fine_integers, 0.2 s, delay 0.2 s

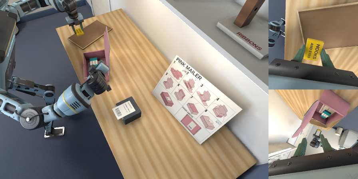R 631 -188 1014, 1 90 -43, -76 -28 -59, 44. L 491 313 881, 0 1 -100, 94 34 0, 48. Base. Camera 712 -805 1694, 10 53 -84, 98 -19 0
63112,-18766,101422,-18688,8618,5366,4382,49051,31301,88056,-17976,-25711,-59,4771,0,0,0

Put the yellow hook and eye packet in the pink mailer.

64498,-18303,101952,-17795,10883,7077,4382,51595,27583,88242,-24458,-19659,-86,3756,16,3,2
